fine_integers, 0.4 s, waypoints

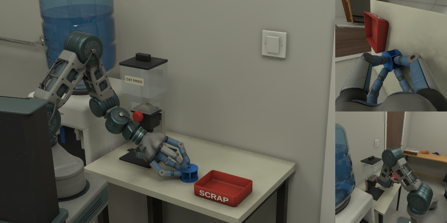R 397 -250 821, 8 -82 -57, 67 47 -58, 29, tips 0 -24 158, 24 0 157, 0 24 157, -24 0 157. Camera -1155 -788 1659, 87 33 -36, 34 -94 -4
39684,-24955,82083,8411,23377,-11692,2913,0,-2412,15768,2367,0,15732,0,2401,15738,-2378,0,15733

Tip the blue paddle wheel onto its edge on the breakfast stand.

39657,-24934,82112,8412,23372,-11688,1718,0,-1991,15789,1555,0,15739,0,1589,15745,-1572,0,15743
